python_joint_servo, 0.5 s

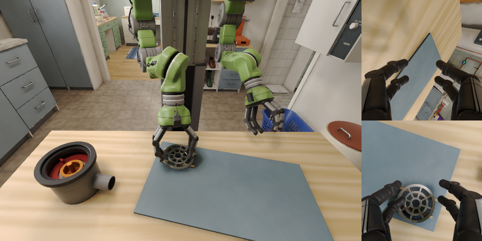R joints -11 -22 60 73 140 109 -115, 536 -130 83, 38 -1 -92, 0 -100 1, 71, tips 18 -46 147, 18 41 147, -18 41 147, -18 -42 147. L joints -8 -46 49 103 144 73 15, 486 202 101, 71 14 -69, 60 38 70, 52, tips 18 34 146, 18 -34 146, -18 -34 146, -18 35 146. Torso joints 778. Base. Camera 866 -178 468, -78 14 -61, 16 99 3
right.servo_j([-0.193, -0.387, 1.055, 1.274, 2.446, 1.896, -2.002])
right.gripper.move(0.071)
right.move_thumb(0.018, -0.046, 0.147)
right.move_index(0.018, 0.041, 0.147)
right.move_middle(-0.018, 0.041, 0.147)
right.move_ring(-0.018, -0.042, 0.147)
left.servo_j([-0.141, -0.804, 0.863, 1.800, 2.510, 1.281, 0.265])
left.gripper.move(0.052)
left.move_thumb(0.018, 0.034, 0.146)
left.move_index(0.018, -0.034, 0.146)
left.move_middle(-0.018, -0.034, 0.146)
left.move_ring(-0.018, 0.035, 0.146)
torso.move(0.778)
base.move(0.000, 0.000, 0.000)

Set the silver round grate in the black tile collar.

right.servo_j([-0.240, -0.431, 1.043, 1.311, 2.459, 1.880, -1.973])
right.gripper.move(0.064)
right.move_thumb(0.018, -0.040, 0.147)
right.move_index(0.018, 0.040, 0.146)
right.move_middle(-0.018, 0.040, 0.147)
right.move_ring(-0.018, -0.040, 0.146)
left.servo_j([-0.140, -0.802, 0.863, 1.799, 2.511, 1.282, 0.264])
left.move_thumb(0.018, 0.035, 0.146)
left.move_middle(-0.018, -0.033, 0.146)
